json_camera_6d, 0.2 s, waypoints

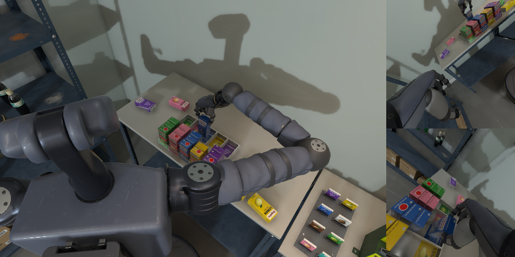R 47 -40 989, 1 64 77, -76 -49 42, 27, tips 16 18 124, 15 75 125, 7 44 64, -10 42 58, -22 41 53. L -565 46 877, 1 64 77, -69 56 -46, 37, tips 15 -11 124, 15 -83 125, 6 -43 74, -10 -40 66, -22 -39 59. Camera 877, -1 -64 -77
{"right": {"position": [0.047, -0.040, 0.989], "rotation": [-0.648, 0.589, -0.482, -0.761, -0.493, 0.421], "gripper": 0.027, "thumb": [0.016, 0.018, 0.124], "index": [0.015, 0.075, 0.125], "middle": [0.007, 0.044, 0.064], "ring": [-0.010, 0.042, 0.058], "little": [-0.022, 0.041, 0.053]}, "left": {"position": [-0.565, 0.046, 0.877], "rotation": [0.726, 0.523, -0.446, -0.688, 0.560, -0.462], "gripper": 0.037, "thumb": [0.015, -0.011, 0.124], "index": [0.015, -0.083, 0.125], "middle": [0.006, -0.043, 0.074], "ring": [-0.010, -0.040, 0.066], "little": [-0.022, -0.039, 0.059]}}

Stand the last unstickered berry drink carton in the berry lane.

{"right": {"position": [0.042, -0.030, 0.982], "rotation": [-0.641, 0.594, -0.487, -0.768, -0.489, 0.415], "gripper": 0.012, "thumb": [0.016, 0.024, 0.123], "index": [0.016, 0.069, 0.124], "middle": [0.007, 0.044, 0.064], "ring": [-0.010, 0.041, 0.059], "little": [-0.021, 0.041, 0.053]}, "left": {"position": [-0.565, 0.046, 0.876], "rotation": [0.727, 0.522, -0.445, -0.686, 0.562, -0.462], "gripper": 0.037, "thumb": [0.015, -0.011, 0.124], "index": [0.015, -0.083, 0.125], "middle": [0.006, -0.044, 0.073], "ring": [-0.010, -0.041, 0.065], "little": [-0.021, -0.039, 0.058]}}
